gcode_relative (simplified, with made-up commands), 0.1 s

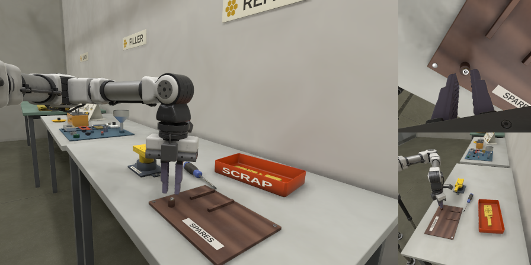R 585 -87 55, -1 1 -100, 57 -82 -2, 17. Base. Camera 237 -450 285, 76 62 -19, 64 -77 4

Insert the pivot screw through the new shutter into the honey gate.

G91 G1 X0.2 Y0.1 Z-4.2 A0.0 B-0.2 C0.1 S13.7
